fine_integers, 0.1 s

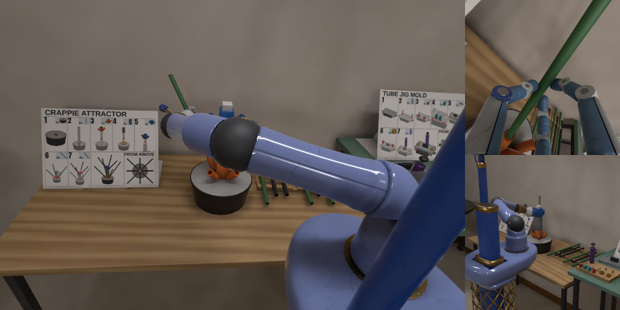R 680 357 267, 88 -27 -39, -5 -87 49, 22, tips 0 -16 147, 18 11 147, -17 11 147. Base. Camera -218 419 704, 82 -20 -53, -19 -98 8
68004,35724,26673,22781,2944,13824,2205,0,-1623,14741,1775,1114,14745,-1655,1101,14714,0,0,0

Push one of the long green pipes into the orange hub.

68053,35751,26420,22815,2912,13784,771,0,-1259,14633,1614,875,14579,-1653,908,14618,0,0,0
